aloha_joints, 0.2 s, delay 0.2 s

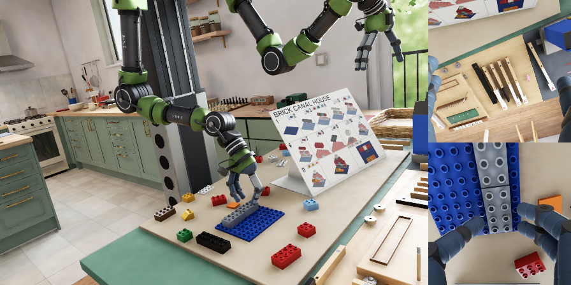R joints -11 -23 102 -13 -42 -159, 353 -181 63, -4 1 -100, -100 6 4, 36, tips 0 -26 144, 12 27 147, -12 27 146. L joints -5 24 102 -38 -105 -130, 601 239 379, 0 0 -100, 47 88 0, 126, tips 0 75 145, 12 -74 147, -12 -74 147. Torso joints 813. Base. Camera 917 -806 467, -70 67 -25, 71 68 -17
[-0.090, 0.426, 1.785, -0.660, -1.828, -2.273, 1.00, 0.000, 0.075, 0.145, 0.012, -0.074, 0.147, -0.012, -0.074, 0.147, -0.197, -0.407, 1.775, -0.221, -0.736, -2.770, 0.29, 0.000, -0.026, 0.144, 0.012, 0.027, 0.147, -0.012, 0.027, 0.146, 0.813, 0.000, 0.000, 0.000]

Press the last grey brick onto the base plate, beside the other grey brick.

[-0.090, 0.426, 1.785, -0.660, -1.828, -2.273, 1.00, 0.000, 0.075, 0.145, 0.012, -0.074, 0.147, -0.012, -0.074, 0.147, -0.197, -0.408, 1.781, -0.218, -0.743, -2.773, 0.30, 0.000, -0.027, 0.146, 0.012, 0.026, 0.147, -0.012, 0.025, 0.147, 0.813, 0.000, 0.000, 0.000]
